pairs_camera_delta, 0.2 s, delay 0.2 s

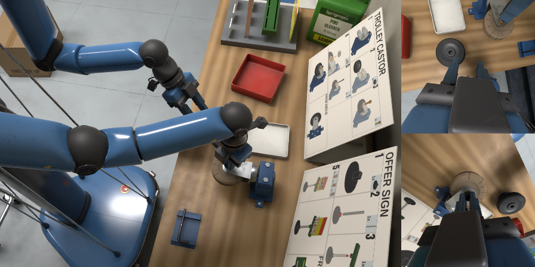R 80 79 920, 2 49 87, -69 -63 37, 12. L -6 -58 985, 51 66 55, -53 74 -41, 42. Base. Camera 962, -3 -50 -87

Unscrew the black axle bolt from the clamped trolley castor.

R: position x=+0 y=+0 z=-1 rotation rx=-1.5 ry=-27.3 rz=-47.5 grip=-12 | L: position x=+0 y=+0 z=+0 | base forward=+0 left=+0 turn_left=+0.0
